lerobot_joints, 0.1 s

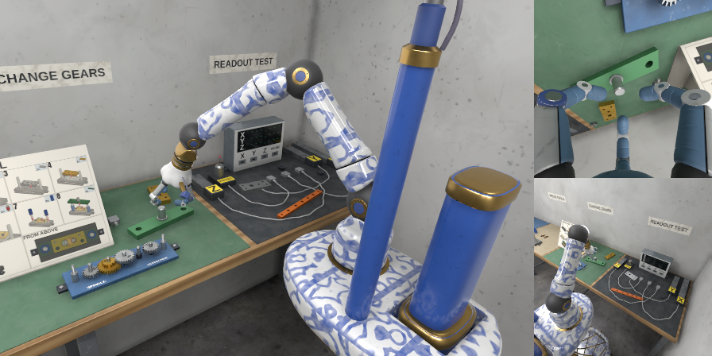R joints -6 38 35 98 -46 31 18, 562 301 107, 36 19 -91, 58 72 38, 50, tips 0 -33 134, 28 16 134, -29 16 134. Torso joints 584. Base. Camera -373 702 704, 68 -58 -45, -62 -78 7
{"j1.pos": -6.2, "j2.pos": 38.4, "j3.pos": 35.0, "j4.pos": 97.9, "j5.pos": -46.1, "j6.pos": 31.4, "j7.pos": 17.8, "grip.pos": 35, "thumb_x.pos": 0.0, "thumb_y.pos": -32.7, "thumb_z.pos": 133.9, "index_x.pos": 28.5, "index_y.pos": 16.3, "index_z.pos": 133.7, "middle_x.pos": -28.5, "middle_y.pos": 16.2, "middle_z.pos": 133.7, "t1.pos": 583.5, "forward.pos": 0.0, "left.pos": 0.0, "turn_left.pos": 0.0}

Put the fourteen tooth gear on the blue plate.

{"j1.pos": -5.6, "j2.pos": 36.1, "j3.pos": 29.5, "j4.pos": 101.9, "j5.pos": -49.7, "j6.pos": 21.2, "j7.pos": 24.2, "grip.pos": 35, "thumb_x.pos": 0.0, "thumb_y.pos": -32.6, "thumb_z.pos": 133.9, "index_x.pos": 28.1, "index_y.pos": 16.3, "index_z.pos": 133.2, "middle_x.pos": -28.2, "middle_y.pos": 15.9, "middle_z.pos": 133.2, "t1.pos": 583.6, "forward.pos": 0.0, "left.pos": 0.0, "turn_left.pos": 0.0}
